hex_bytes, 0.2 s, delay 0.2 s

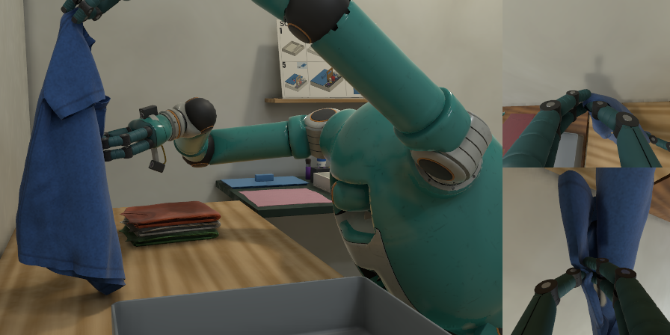R -269 105 962, -70 21 -69, 71 11 -69, 0, tips 0 -5 146, 12 4 146, -12 5 148. L -264 -114 867, -63 57 -53, -33 42 85, 0, tips 0 6 146, 12 -1 147, -12 -4 148. Base. Camera 357, 0 14 99, 100 0 0

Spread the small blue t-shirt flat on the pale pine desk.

79D7567B27F485D708FFF8008008008008008008008008007D77A98297B1848906FFF800800800800800800800800800800800800
